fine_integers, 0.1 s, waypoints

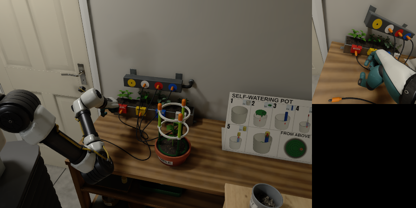R 437 -391 144, 24 9 -97, 67 -74 10, 12, tips 17 28 107, 17 66 108, 6 43 74, -10 40 66, -21 39 59. Base. Camera -555 -493 823, 83 -13 -54, -15 -99 0
43723,-39097,14435,28966,11398,4029,1174,1720,2797,10670,1736,6599,10769,615,4342,7390,-976,4022,6605,-2133,3882,5946,0,0,0

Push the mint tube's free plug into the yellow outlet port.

42982,-37430,12027,28730,13195,4188,1212,1717,2804,10668,1695,6628,10799,611,4356,7415,-981,4066,6600,-2084,3898,5920,-15,7,-1
